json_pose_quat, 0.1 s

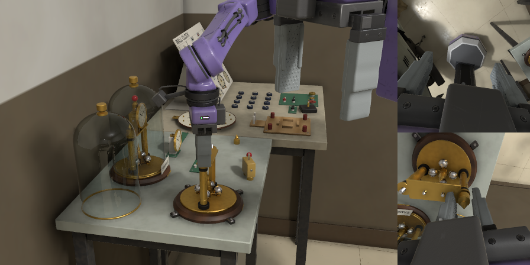R 451 -307 144, 0 0 -100, 36 93 0, 27. L 531 125 414, 0 0 -100, 0 -100 0, 94. Base. Camera 836 473 551, -40 -84 -37, -90 44 -2
{"right": {"position": [0.451, -0.307, 0.144], "rotation": [0.002, -0.182, -0.983, -0.001], "gripper": 0.027}, "left": {"position": [0.531, 0.125, 0.414], "rotation": [0.000, -1.000, 0.000, 0.000], "gripper": 0.094}, "base": [0.000, 0.000, 0.000]}

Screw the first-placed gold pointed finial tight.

{"right": {"rotation": [0.002, 0.156, -0.988, -0.001]}}
